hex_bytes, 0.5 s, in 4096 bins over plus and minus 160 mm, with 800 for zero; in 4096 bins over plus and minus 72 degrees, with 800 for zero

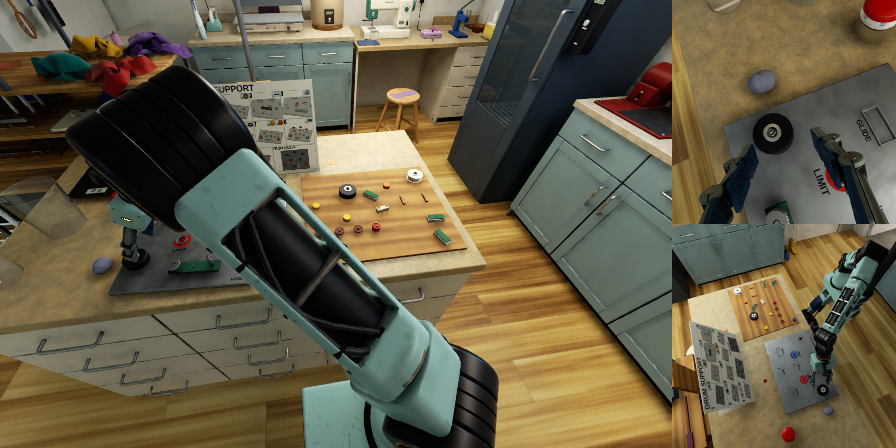R -474 515 405, -47 88 2, 3 -1 100, 67. Base. Camera 611, 0 74 67, 100 0 0

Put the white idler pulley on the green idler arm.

36EAAE56C7B880288D836800800800
